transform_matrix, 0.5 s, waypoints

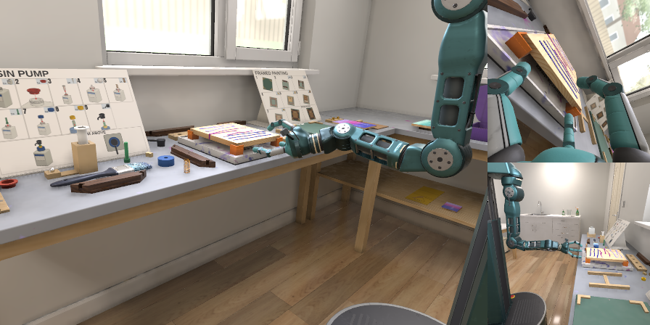R 538 -69 840, 96 -29 -1, -25 -83 50, 98, tips 0 -74 152, 20 12 153, -64 37 153. Base. Camera 94 894 1086, 47 -83 -31, -86 -50 5
matrix: 0.150 -0.245 0.958 0.538 0.473 -0.833 -0.287 -0.069 0.868 0.496 -0.009 0.840; gripper: 0.098; thumb: 0.000 -0.074 0.152; index: 0.020 0.012 0.153; middle: -0.064 0.037 0.153
base: 0.000 0.000 0.000

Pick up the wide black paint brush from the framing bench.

matrix: -0.024 -0.071 0.997 0.540 0.776 -0.630 -0.026 -0.045 0.630 0.773 0.070 0.860; gripper: 0.075; thumb: 0.000 -0.046 0.153; index: 0.026 0.015 0.153; middle: -0.050 0.029 0.153
